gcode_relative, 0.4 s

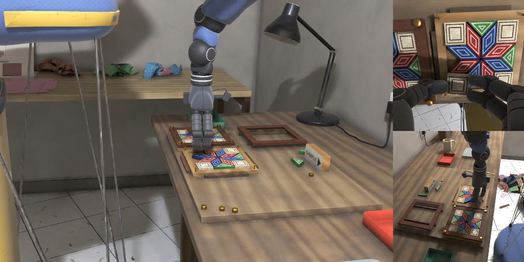R 442 119 61, 0 -1 -100, -25 -97 1, 33, tips 0 -30 159, 15 26 160, -15 26 160. Camera 3 -1044 497, 33 89 -30, 94 -34 3

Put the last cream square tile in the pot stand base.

G91 G1 X-4.1 Y1.5 Z-2.7 A0.4 B0.1 C4.6 S18.4
